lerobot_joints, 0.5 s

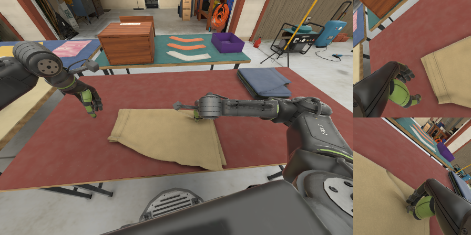R joints 70 53 -79 132 37 -99 94, 432 -204 799, 6 -2 -100, 93 -36 6, 2, tips 15 33 125, 21 50 126, 4 51 126, -13 52 122, -28 54 109. L joints 91 48 -76 100 79 -93 50, 491 218 895, -34 -1 -94, -94 -1 34, 46, tips 15 -16 125, 21 -77 125, 4 -77 125, -12 -77 122, -28 -79 109. Torso joints 279. Base. Head -14 50. Camera 96 -18 1243, 62 -16 -77, -24 -97 0
{"right_j1.pos": 70.0, "right_j2.pos": 52.6, "right_j3.pos": -78.7, "right_j4.pos": 132.3, "right_j5.pos": 37.4, "right_j6.pos": -98.9, "right_j7.pos": 94.0, "right_grip.pos": 2, "right_thumb_x.pos": 14.8, "right_thumb_y.pos": 33.4, "right_thumb_z.pos": 124.7, "right_index_x.pos": 21.4, "right_index_y.pos": 50.1, "right_index_z.pos": 125.6, "right_middle_x.pos": 4.2, "right_middle_y.pos": 51.3, "right_middle_z.pos": 125.8, "right_ring_x.pos": -12.9, "right_ring_y.pos": 51.6, "right_ring_z.pos": 122.0, "right_little_x.pos": -28.0, "right_little_y.pos": 53.6, "right_little_z.pos": 109.4, "left_j1.pos": 90.6, "left_j2.pos": 48.4, "left_j3.pos": -76.4, "left_j4.pos": 99.7, "left_j5.pos": 79.3, "left_j6.pos": -92.7, "left_j7.pos": 50.2, "left_grip.pos": 47, "left_thumb_x.pos": 15.3, "left_thumb_y.pos": -16.3, "left_thumb_z.pos": 124.7, "left_index_x.pos": 21.0, "left_index_y.pos": -77.1, "left_index_z.pos": 125.5, "left_middle_x.pos": 3.8, "left_middle_y.pos": -76.6, "left_middle_z.pos": 125.1, "left_ring_x.pos": -12.3, "left_ring_y.pos": -77.2, "left_ring_z.pos": 122.1, "left_little_x.pos": -27.6, "left_little_y.pos": -79.2, "left_little_z.pos": 109.1, "t1.pos": 279.0, "forward.pos": 0.0, "left.pos": 0.0, "turn_left.pos": 0.0, "pan.pos": -14.0, "tilt.pos": 50.0}

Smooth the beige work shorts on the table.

{"right_j1.pos": 69.7, "right_j2.pos": 52.6, "right_j3.pos": -78.9, "right_j4.pos": 132.6, "right_j5.pos": 37.1, "right_j6.pos": -99.1, "right_j7.pos": 94.2, "right_grip.pos": 0, "right_thumb_x.pos": 21.7, "right_thumb_y.pos": 79.2, "right_thumb_z.pos": 99.0, "right_index_x.pos": 17.8, "right_index_y.pos": 23.3, "right_index_z.pos": 110.6, "right_middle_x.pos": 5.0, "right_middle_y.pos": 37.8, "right_middle_z.pos": 118.6, "right_ring_x.pos": -12.9, "right_ring_y.pos": 46.6, "right_ring_z.pos": 122.0, "right_little_x.pos": -27.9, "right_little_y.pos": 49.1, "right_little_z.pos": 109.4, "left_j1.pos": 90.7, "left_j2.pos": 48.4, "left_j3.pos": -76.4, "left_j4.pos": 99.7, "left_j5.pos": 79.3, "left_j6.pos": -92.7, "left_j7.pos": 50.2, "left_grip.pos": 47, "left_thumb_x.pos": 15.2, "left_thumb_y.pos": -15.7, "left_thumb_z.pos": 124.4, "left_index_x.pos": 21.1, "left_index_y.pos": -77.0, "left_index_z.pos": 125.5, "left_middle_x.pos": 3.8, "left_middle_y.pos": -76.4, "left_middle_z.pos": 125.0, "left_ring_x.pos": -12.3, "left_ring_y.pos": -77.3, "left_ring_z.pos": 122.1, "left_little_x.pos": -27.4, "left_little_y.pos": -78.9, "left_little_z.pos": 109.7, "t1.pos": 279.0, "forward.pos": -0.1, "left.pos": 0.0, "turn_left.pos": 0.0, "pan.pos": -14.0, "tilt.pos": 50.0}
